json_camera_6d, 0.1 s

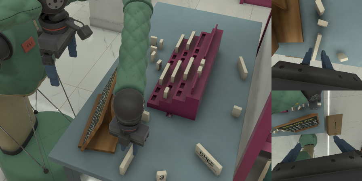R -190 -64 795, -1 71 71, -24 68 -69, 110. L -20 186 955, 0 71 70, 91 29 -29, 30. Base. Camera 877, 0 -71 -70
{"right": {"position": [-0.190, -0.064, 0.795], "rotation": [0.972, 0.171, -0.164, -0.236, 0.685, -0.689], "gripper": 0.110}, "left": {"position": [-0.020, 0.186, 0.955], "rotation": [0.411, -0.639, 0.650, 0.912, 0.292, -0.290], "gripper": 0.030}, "base": [0.000, 0.000, 0.000]}

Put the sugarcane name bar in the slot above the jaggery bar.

{"right": {"position": [-0.190, -0.064, 0.795], "rotation": [0.972, 0.171, -0.163, -0.236, 0.685, -0.689], "gripper": 0.110}, "left": {"position": [-0.022, 0.200, 0.969], "rotation": [0.412, -0.640, 0.649, 0.911, 0.292, -0.290], "gripper": 0.030}, "base": [0.000, 0.000, 0.000]}
